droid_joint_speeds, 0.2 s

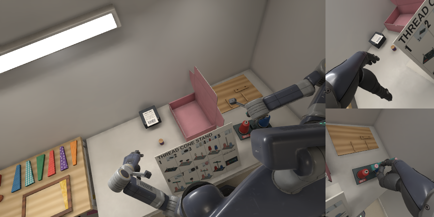R joints 48 100 -90 131 80 -107 141, 336 -211 262, -8 11 -99, 50 -86 -14, 0, tips 33 78 94, 28 109 122, 5 40 64, -10 37 59, -22 37 55. L joints 50 29 -5 107 42 -115 -46, 401 381 218, 0 0 -100, -90 43 0, 96, tips 15 12 123, 21 -106 124, 4 -106 125, -13 -107 122, -28 -104 102. Torso joints 647. Base. Camera 16 249 1151, 56 -10 -82, -41 -89 -18

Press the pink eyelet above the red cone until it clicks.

[-0.19, 0.04, -0.29, -0.06, -0.08, 0.19, 0.17, 1.00, 0.000, 0.000, 0.000, 0.000, 0.000, 0.000, 0.000, 0.000, 0.000, 0.000, 0.000, 0.000, 0.000, 0.000, 0.000, 0.00, -0.01, 0.00, 0.00, -0.01, 0.01, -0.01, 0.00, 0.000, 0.000, 0.000, 0.000, 0.000, 0.000, 0.000, 0.000, 0.000, 0.000, 0.000, 0.000, 0.000, 0.000, 0.000, 0.005, 0.000, 0.000, 0.00]
